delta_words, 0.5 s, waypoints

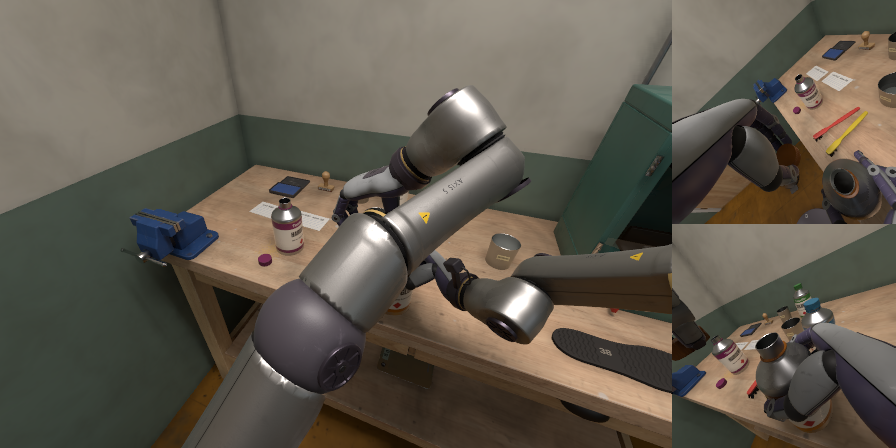R 114 454 453, -82 50 28, 33 0 94, 75, tips 17 11 137, 28 107 139, 6 98 138, -16 101 134. L 57 332 438, -1 100 0, 86 1 -51, 31, tips 16 -26 137, 24 -73 138, 6 -73 138, -13 -68 134. Camera 580, 0 59 81, 100 0 0

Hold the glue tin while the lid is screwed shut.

R left 67 near 16 ccw 2 close 15t503534494i500488502m500486498r500496500 L right 0 tipaway 0 close 15t501488497i499509497m500505498r499499500
